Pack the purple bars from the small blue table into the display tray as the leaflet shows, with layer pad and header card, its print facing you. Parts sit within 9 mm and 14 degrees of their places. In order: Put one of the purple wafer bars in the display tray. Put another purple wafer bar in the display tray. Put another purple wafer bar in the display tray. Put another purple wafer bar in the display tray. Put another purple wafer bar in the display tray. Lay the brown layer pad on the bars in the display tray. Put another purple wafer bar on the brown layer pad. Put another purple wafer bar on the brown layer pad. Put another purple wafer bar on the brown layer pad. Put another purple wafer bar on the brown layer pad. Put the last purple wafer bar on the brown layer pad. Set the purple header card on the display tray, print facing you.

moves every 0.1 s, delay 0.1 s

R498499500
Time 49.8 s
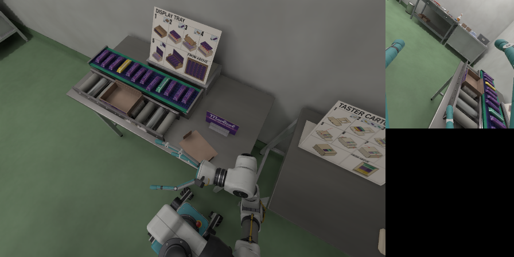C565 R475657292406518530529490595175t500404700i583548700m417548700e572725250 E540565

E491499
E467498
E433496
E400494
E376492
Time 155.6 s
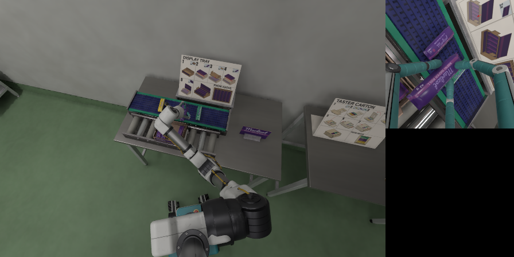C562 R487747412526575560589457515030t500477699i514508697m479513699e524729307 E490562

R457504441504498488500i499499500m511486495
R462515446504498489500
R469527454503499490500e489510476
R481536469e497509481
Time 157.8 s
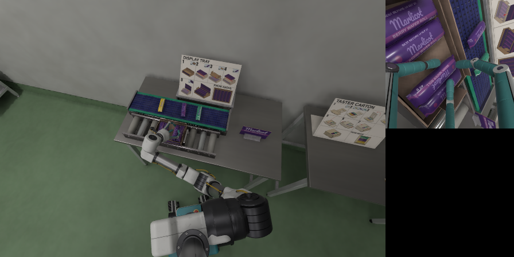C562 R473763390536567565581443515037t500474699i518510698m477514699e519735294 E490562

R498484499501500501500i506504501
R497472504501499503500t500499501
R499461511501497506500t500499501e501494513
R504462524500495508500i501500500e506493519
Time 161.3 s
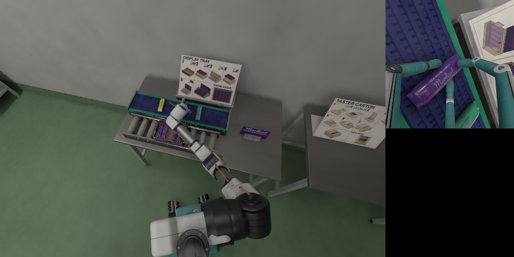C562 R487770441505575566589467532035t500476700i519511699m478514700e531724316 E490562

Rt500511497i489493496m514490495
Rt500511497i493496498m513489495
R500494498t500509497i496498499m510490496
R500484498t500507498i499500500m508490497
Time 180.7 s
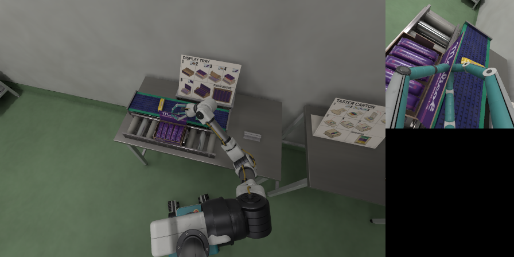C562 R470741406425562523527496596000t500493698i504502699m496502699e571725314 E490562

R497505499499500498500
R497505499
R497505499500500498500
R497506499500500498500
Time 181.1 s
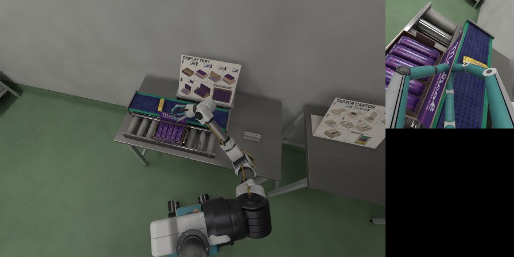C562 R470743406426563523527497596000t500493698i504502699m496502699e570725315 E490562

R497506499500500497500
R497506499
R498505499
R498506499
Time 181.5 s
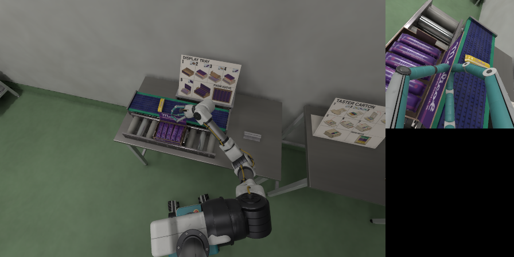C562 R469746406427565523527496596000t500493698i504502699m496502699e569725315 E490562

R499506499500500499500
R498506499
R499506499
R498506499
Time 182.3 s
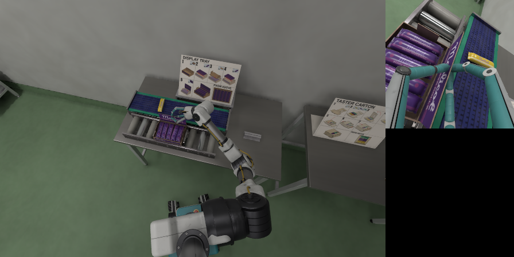C562 R469750406428566522527496596000t500493698i504502699m496502699e569726314 E490562

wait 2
Rt500508497i490494495m511494495
Rt500499500i500500501m501500500
Ri501500500m499500500
Rt500499500i501501500m499501500
Rt500499500i501501499m498501500
Rt500498500i502501500m498501500
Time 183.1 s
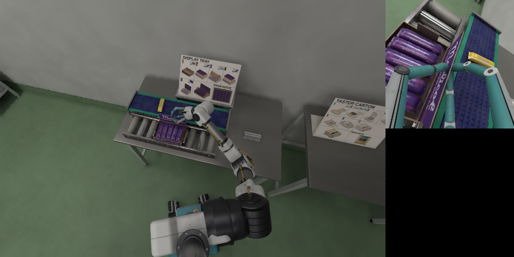C562 R469750406428566522527496596004t500490699i506504699m494504700e568726314 E490562

Rt500490500i509505500m491505500
Rt500485500i514507500m487507499
Rt500482501i516509500m484509500
Rt500483501i516509500m484509500
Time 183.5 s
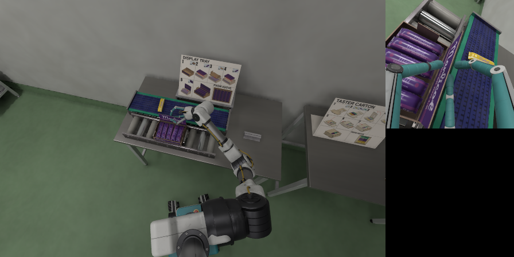C562 R469750406428566522527496596028t500477699i517510699m483510699e569726314 E490562

Rt500483500i515509500m485509500
Rt500489500i511506500m489507500
Rt500496500
hold
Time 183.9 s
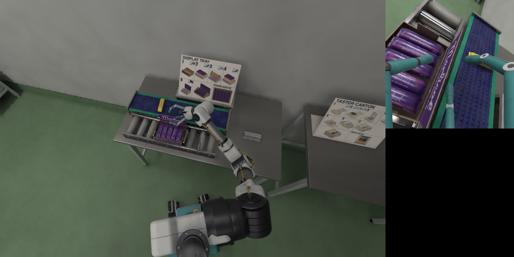C562 R469750406428566522527496596069t500458699i535520699m465521700e569726314 E490562

R500495498i501501500m499500500
R502488498
R507477497
R513466495
R522458492
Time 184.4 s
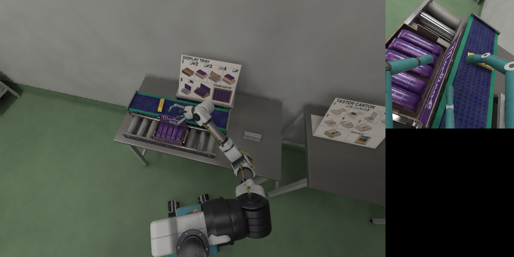C562 R470746405428566523527496596070t500458700i535521699m465521700e570725315 E490562

R532454488
R540454485
R546455484
R546459484
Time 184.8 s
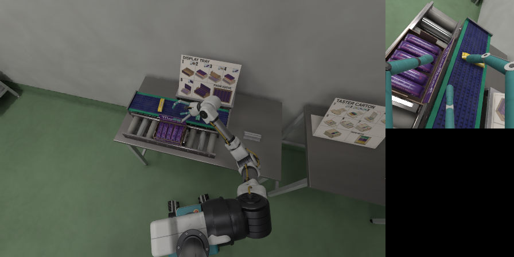C562 R481732402428566523527496596070t500458700i535521699m464521700e580721315 E490562

R542464485
R531473488
R518483492
hold
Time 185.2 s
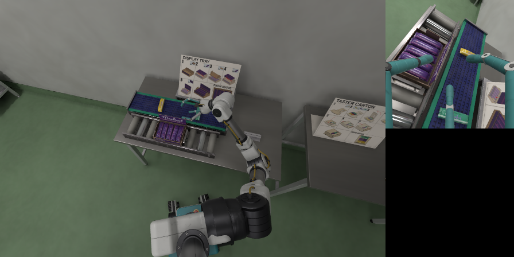C562 R493721398428565523527496596070t500458700i535521699m464521700e589718313 E490562

hold
hold
R499499499
hold
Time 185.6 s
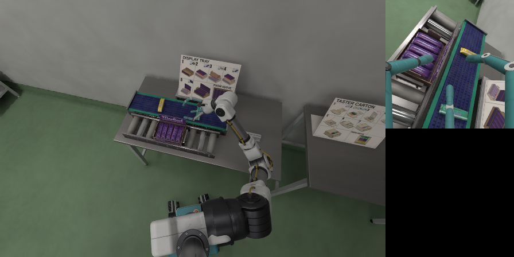C562 R495720398428566523527496596070t500458700i535521699m464521700e589718313 E490562

hold
hold
hold
hold
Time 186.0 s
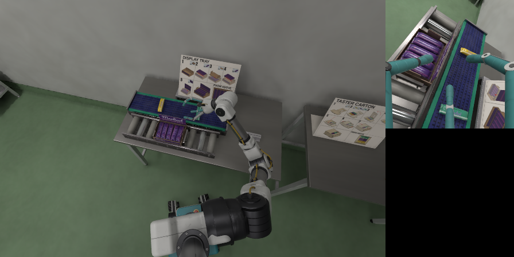C562 R495720398428566522527496596070t500458700i535521699m464521700e589718313 E490562

hold
hold
hold
hold
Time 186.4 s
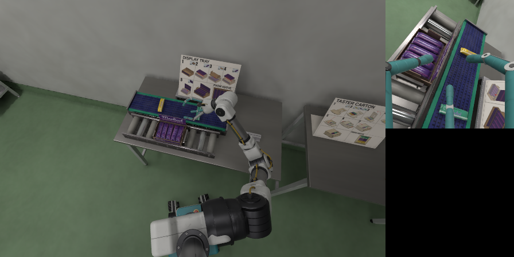C562 R495720398428566522527496596070t500458700i535521699m464521700e589718313 E490562

done
